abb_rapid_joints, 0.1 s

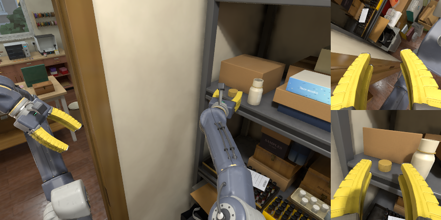R joints 137 11 -111 77 -142 37 78, 762 93 1630, 89 45 3, 45 -89 0, 60. L joints 2 132 97 108 -76 125 164, 122 195 1614, 60 -31 -74, -72 -62 -32, 61. Camera 77 -423 2038, 48 71 -51, 83 -56 -1
T_ROB_R: MoveAbsJ [136.6,10.9,-111.2,77.0,-142.0,36.6,78.4], vmax, fine, tool0;
T_ROB_R: g_MoveTo 59.9;
T_ROB_L: MoveAbsJ [1.8,131.6,96.6,108.3,-76.1,124.5,164.4], vmax, fine, tool0;
T_ROB_L: g_MoveTo 61.2;

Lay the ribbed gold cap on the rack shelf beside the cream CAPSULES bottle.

T_ROB_R: MoveAbsJ [138.3,13.1,-111.0,81.3,-142.3,38.5,78.7], vmax, fine, tool0;
T_ROB_R: g_MoveTo 59.3;
T_ROB_L: MoveAbsJ [1.8,131.6,96.6,108.3,-76.1,124.6,164.4], vmax, fine, tool0;
T_ROB_L: g_MoveTo 60.6;
